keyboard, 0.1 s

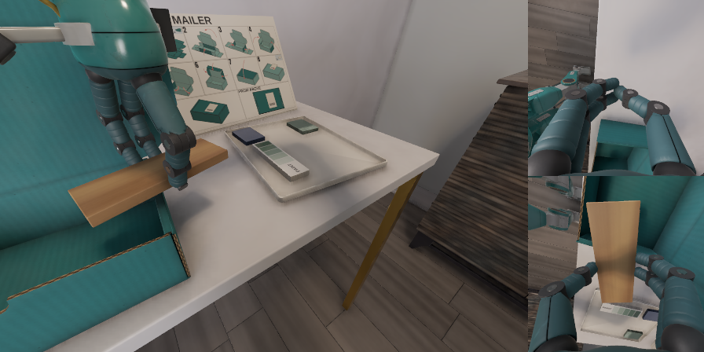R -114 120 192, 0 100 0, -78 0 62, 50, tips 0 -34 145, 12 33 146, -12 33 146. L -468 114 -86, 0 100 -1, -65 0 76, 0, tips 0 5 144, 12 -4 146, -12 -3 146. Base. Head -33 36. Camera 238, 0 58 81, 100 0 0

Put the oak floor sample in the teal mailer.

R> a16 r1 s10 e4 x15
